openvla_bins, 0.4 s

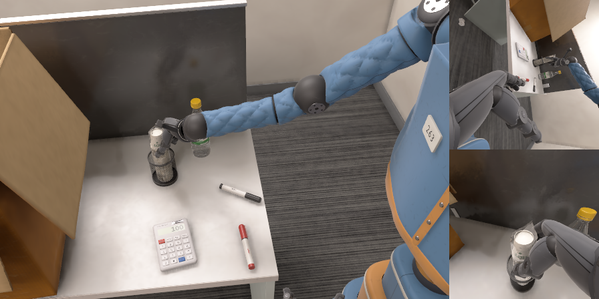R -194 -12 1270, -53 64 56, -8 -69 72, 45, tips 17 14 124, 26 75 125, 6 77 125, -13 40 66. L 193 325 937, 28 -75 60, 83 -13 -54, 96, tips 17 13 122, 29 -106 124, 6 -107 125, -18 -107 121. Camera 1004, -5 -72 -70

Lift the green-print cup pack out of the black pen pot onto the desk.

127 122 122 128 128 128 75 128 134 127 127 124 127 128 123 127 128 128 125 128 128 128 128 128 128 255 128 128 128 128 128 128 128 128 128 128 128 128
